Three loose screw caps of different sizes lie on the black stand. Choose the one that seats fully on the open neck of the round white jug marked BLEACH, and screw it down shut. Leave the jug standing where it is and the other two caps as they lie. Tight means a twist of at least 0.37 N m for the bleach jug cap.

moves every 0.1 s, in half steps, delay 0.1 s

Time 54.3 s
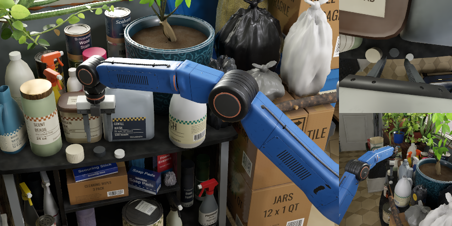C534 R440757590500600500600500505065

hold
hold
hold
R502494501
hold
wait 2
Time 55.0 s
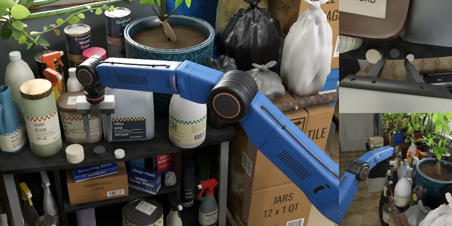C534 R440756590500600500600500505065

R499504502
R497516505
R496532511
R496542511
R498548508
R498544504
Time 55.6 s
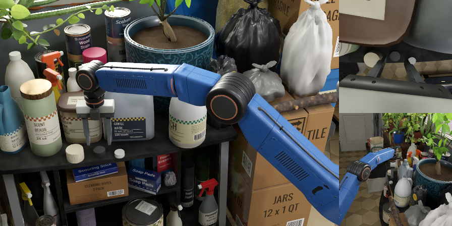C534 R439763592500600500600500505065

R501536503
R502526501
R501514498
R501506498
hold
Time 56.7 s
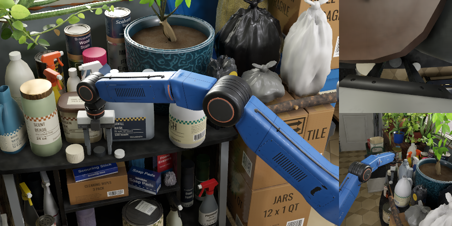C534 R439774593500600500600500505044

R503494499499500502490
R502494501500500500490
R500494500500500500490
hold
hold
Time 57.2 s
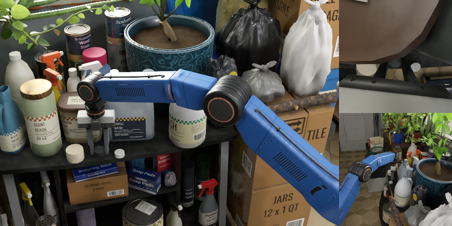C534 R439774593500600500600500505043

R501496498
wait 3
R503480499
R504460497
R507428492
R512406486
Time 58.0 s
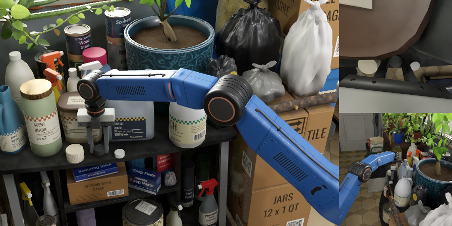C534 R439769593500600500600500505043

R520386481
R525378479
R531374481
R536376484501496498500
R547378489500480500500
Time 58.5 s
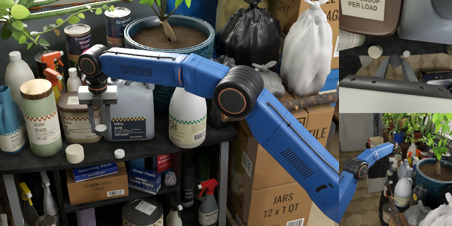C534 R445740588500600500600500505043

R553382495500462500500
R562384504500446500500
R564390508501436498500
R569394511500426500500
R574400515500420500500
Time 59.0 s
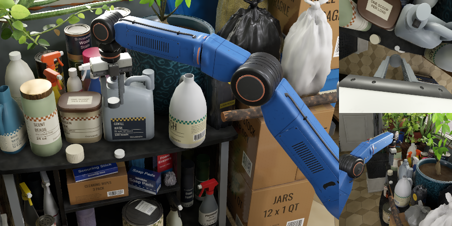C534 R458713589500600500591500540043

R582414525500418500500
R587432532500416500500
R596454541500416500500
R602470547503416499500
R607484554503422499500
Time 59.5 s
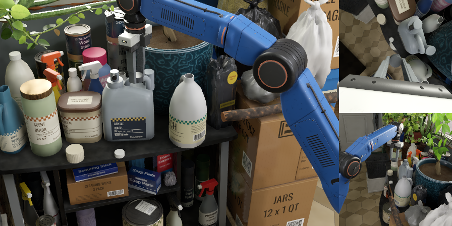C534 R479694596500600499540501592043

R609490555502428501500
R601494553500440500500
R590494547501452498500
R569496536503468499500
R550496525502478501500
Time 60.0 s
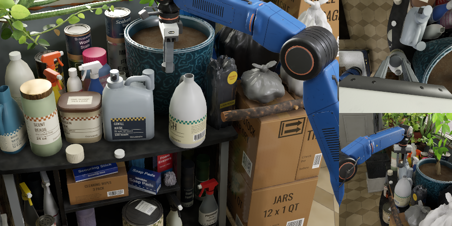C534 R505693610500600499482501598043

R533496516500488500500
R520498509501494498500
hold
R503494499
hold
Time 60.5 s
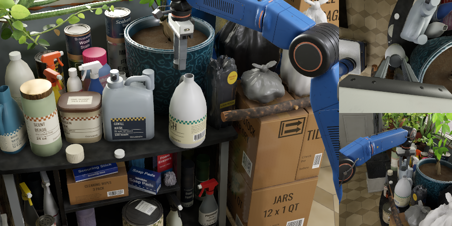C534 R513693614500600500471500596043

hold
R501496498
hold
hold
R500496496
hold
R501496498
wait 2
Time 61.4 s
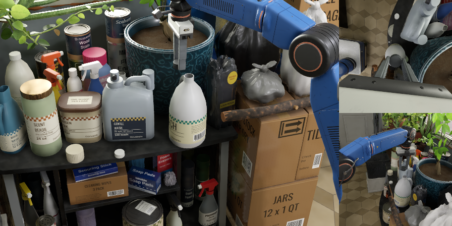C534 R513693614500600500471500596043

R509502500500486500500
R518510505500470500500
R529518509499452502500
R533524511501440503500
R531526510502434501500
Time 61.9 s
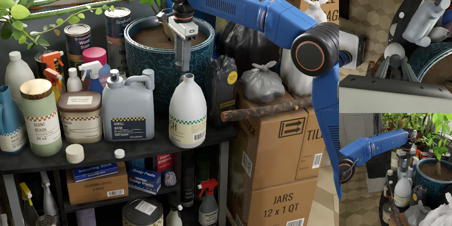C534 R516695615500600499453501588043

R525524509503432499500
R516518504500430500500
R508514502500430500500
R503512499502430501500
R501510498502430501500
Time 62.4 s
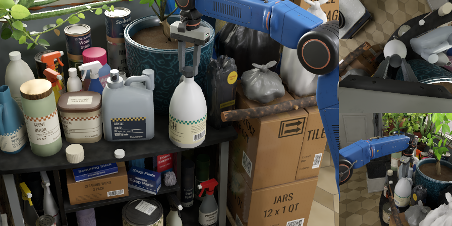C534 R521702617500600499410500544043

R502506496502430501500
R501504498500428500500
R501502498500428500500
R500502500499432502500
R501500498501438503500
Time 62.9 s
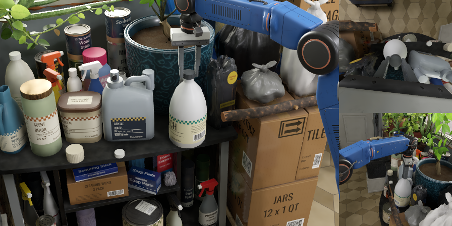C534 R522705617501600500403501475043

R501500498502448501500
R501504498502470501500
R501508498500490500500
R501508498
R500506500
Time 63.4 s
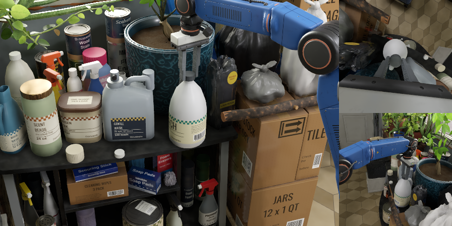C534 R522707617500600500415500447043

hold
hold
R500508500499526502500
R500510500499554502500
R500510500498582499500
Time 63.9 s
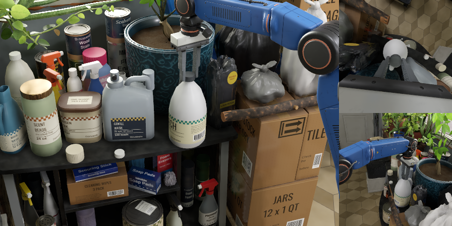C534 R522707617500600500412500452043

R500510500497600501500
R500510500497610501500
R500510500498614499500
R500510500498614499500
R500510500498614499500
